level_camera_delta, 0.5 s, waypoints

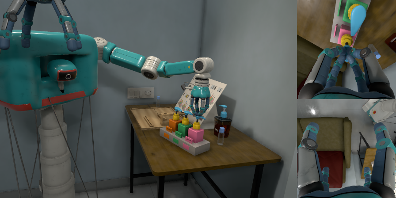R -193 6 409, 0 100 0, 54 0 84, 126, tips 0 -73 123, 72 0 123, 0 72 123, -72 0 123. L 237 296 899, -1 100 -1, -10 0 99, 7, tips 0 10 123, 10 0 123, 0 -10 123, -9 0 123. Base. Camera 1222, 1 26 97, 100 -3 0

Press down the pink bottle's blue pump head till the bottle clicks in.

R500500500 L499512501500528500502t500502501i502500501m500499500r497500500 B500500500
